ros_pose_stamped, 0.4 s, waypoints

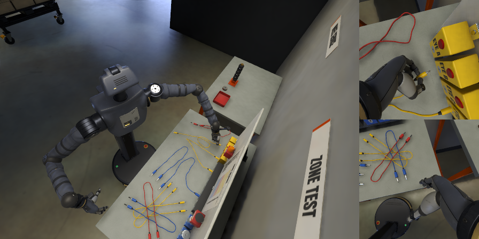R 346 -385 137, -28 58 -77, 85 -23 -48, 96, tips 15 -12 123, 21 106 124, 4 106 125, -13 107 122, -28 104 102. L 559 524 49, 59 -42 -69, 23 -73 64, 1, tips 19 -34 107, 19 -56 108, 7 -45 63, -10 -43 56, -22 -42 51. Base. Camera 712 -247 1311, -36 45 -82, 67 74 11
right_pose: {position: {x: 0.3459, y: -0.3852, z: 0.1374}, orientation: {x: -0.783, y: -0.520, z: -0.048, w: 0.337}}
right_gripper: {position: 0.0960}
right_thumb: {thumb_x: 0.0150, thumb_y: -0.0121, thumb_z: 0.1231}
right_index: {index_x: 0.0211, index_y: 0.1057, index_z: 0.1242}
right_middle: {middle_x: 0.0040, middle_y: 0.1064, middle_z: 0.1253}
right_ring: {ring_x: -0.0125, ring_y: 0.1068, ring_z: 0.1216}
right_little: {little_x: -0.0282, little_y: 0.1044, little_z: 0.1022}
left_pose: {position: {x: 0.5594, y: 0.5235, z: 0.0493}, orientation: {x: 0.893, y: 0.213, z: 0.260, w: 0.298}}
left_gripper: {position: 0.0013}
left_thumb: {thumb_x: 0.0194, thumb_y: -0.0341, thumb_z: 0.1067}
left_index: {index_x: 0.0185, index_y: -0.0560, index_z: 0.1080}
left_middle: {middle_x: 0.0066, middle_y: -0.0448, middle_z: 0.0627}
left_ring: {ring_x: -0.0101, ring_y: -0.0432, ring_z: 0.0557}
left_little: {little_x: -0.0217, little_y: -0.0416, little_z: 0.0508}
base: {forward: 0.0000, left: 0.0000, turn_left: 0.000}

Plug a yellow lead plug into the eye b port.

right_pose: {position: {x: 0.3460, y: -0.3853, z: 0.1372}, orientation: {x: -0.783, y: -0.520, z: -0.048, w: 0.337}}
right_thumb: {thumb_x: 0.0149, thumb_y: -0.0120, thumb_z: 0.1231}
right_index: {index_x: 0.0211, index_y: 0.1056, index_z: 0.1243}
right_middle: {middle_x: 0.0039, middle_y: 0.1063, middle_z: 0.1253}
right_ring: {ring_x: -0.0126, ring_y: 0.1067, ring_z: 0.1216}
right_little: {little_x: -0.0282, little_y: 0.1043, little_z: 0.1022}
left_pose: {position: {x: 0.5749, y: 0.5314, z: 0.0510}, orientation: {x: 0.915, y: 0.140, z: 0.196, w: 0.323}}
left_gripper: {position: 0.0001}
left_thumb: {thumb_x: 0.0195, thumb_y: -0.0395, thumb_z: 0.1045}
left_index: {index_x: 0.0196, index_y: -0.0497, index_z: 0.1040}
left_middle: {middle_x: 0.0066, middle_y: -0.0446, middle_z: 0.0632}
left_ring: {ring_x: -0.0102, ring_y: -0.0435, ring_z: 0.0555}
left_little: {little_x: -0.0213, little_y: -0.0416, little_z: 0.0508}
